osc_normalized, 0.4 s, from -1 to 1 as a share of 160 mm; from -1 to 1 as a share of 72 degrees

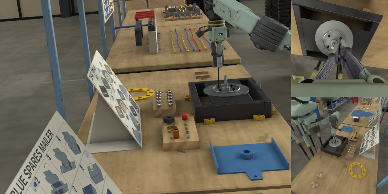R 561 -56 175, -2 2 -100, 17 -98 -3, 4. Base. Camera 797 1758 614, 4 -96 -29, -100 -1 -9

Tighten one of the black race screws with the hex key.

[0.020, 0.020, -0.001, 0.002, 0.001, -0.653, 1.00, 0.000, 0.000, 0.000]
